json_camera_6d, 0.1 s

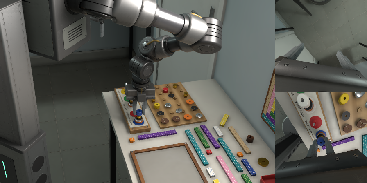R 6 80 1525, -4 82 57, 99 -4 13, 25. L -231 -302 1904, -3 82 57, -88 -30 37, 110. Camera 1010, 3 -82 -57
{"right": {"position": [0.006, 0.080, 1.525], "rotation": [-0.128, -0.565, 0.815, 0.991, -0.043, 0.126], "gripper": 0.025}, "left": {"position": [-0.231, -0.302, 1.904], "rotation": [-0.475, 0.486, -0.733, -0.879, -0.295, 0.374], "gripper": 0.110}}

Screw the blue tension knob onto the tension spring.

{"right": {"position": [0.007, 0.080, 1.527], "rotation": [0.387, -0.511, 0.768, 0.921, 0.248, -0.299], "gripper": 0.000}, "left": {"position": [-0.231, -0.302, 1.904], "rotation": [-0.474, 0.486, -0.734, -0.880, -0.295, 0.373], "gripper": 0.110}}
